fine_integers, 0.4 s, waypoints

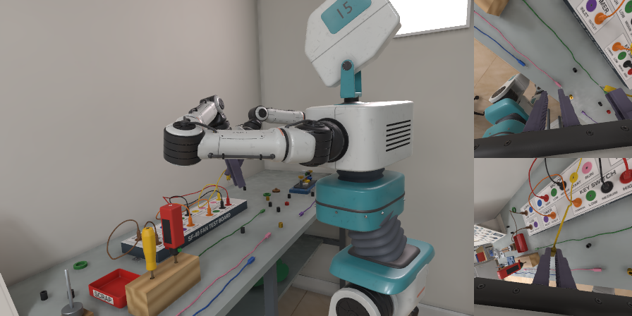R 464 146 1071, 2 62 -79, -25 -76 -60, 11. L 347 213 1069, -11 -27 -96, 93 -37 0, 24. Base. Camera -402 911 1324, 72 -67 -17, -69 -73 -6
46434,14557,107083,-24580,3200,897,1095,34674,21333,106901,24399,16642,-3656,2390,0,0,0

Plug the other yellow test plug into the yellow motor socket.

55826,14459,108218,-24892,-2574,-4051,0,34704,21248,106892,24402,16639,-3662,2390,-1,1,-6
